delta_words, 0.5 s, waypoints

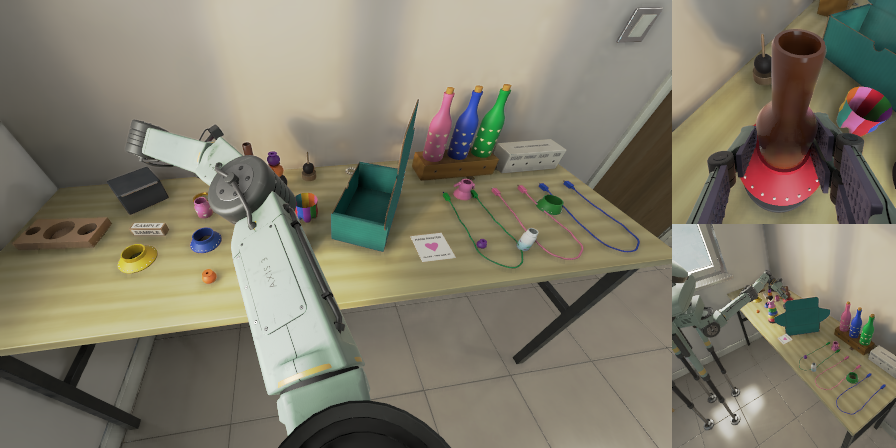R -233 434 650, 66 61 43, 58 -6 -81, 50. Base. Camera 546, 0 69 72, 100 0 0

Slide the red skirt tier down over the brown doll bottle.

R down 54 tipaway 0 close 10 B500500500
